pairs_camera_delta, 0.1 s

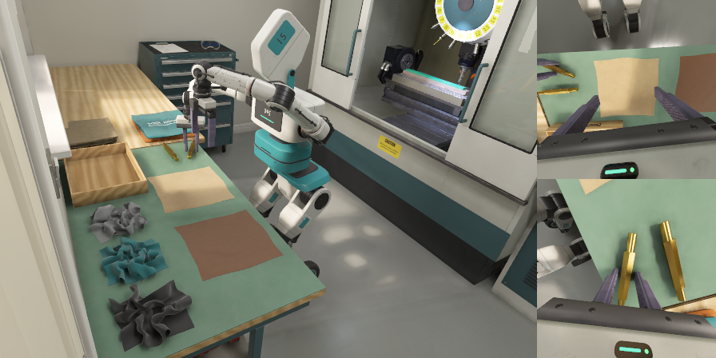R -378 -148 1792, -8 85 51, -99 -4 -9, 40. L -259 -166 1434, -8 85 51, 59 46 -67, 128. Base. Camera 837, 8 -85 -51

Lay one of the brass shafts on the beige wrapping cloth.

R: position x=+0 y=+0 z=+0 grip=-4
